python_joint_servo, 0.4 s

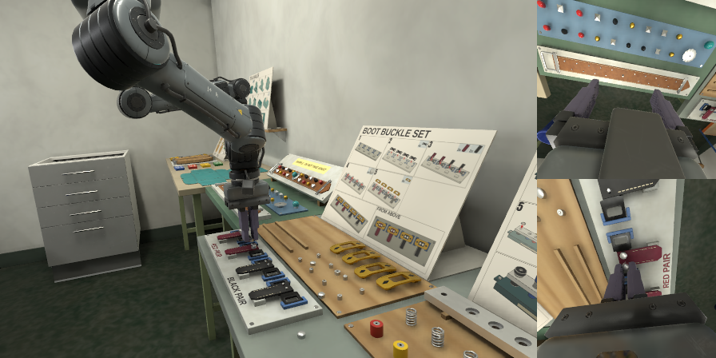R joints -11 35 -39 98 -40 -61 -5, 218 -204 848, 0 -1 -100, -100 1 0, 11. L joints -13 -2 9 113 3 -100 -12, 350 303 1002, 0 0 -100, 0 -100 0, 94. Torso joints 675. Base. Camera 28 -943 1130, 31 93 -20, 94 -33 -7
right.servo_j([-0.189, 0.604, -0.676, 1.718, -0.704, -1.066, -0.094])
right.gripper.move(0.011)
left.servo_j([-0.225, -0.028, 0.159, 1.969, 0.050, -1.743, -0.209])
left.gripper.move(0.094)
torso.move(0.675)
base.move(0.000, 0.000, 0.000)

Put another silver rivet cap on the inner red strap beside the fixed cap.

right.servo_j([-0.178, 0.603, -0.693, 1.693, -0.677, -1.051, -0.111])
right.gripper.move(0.000)
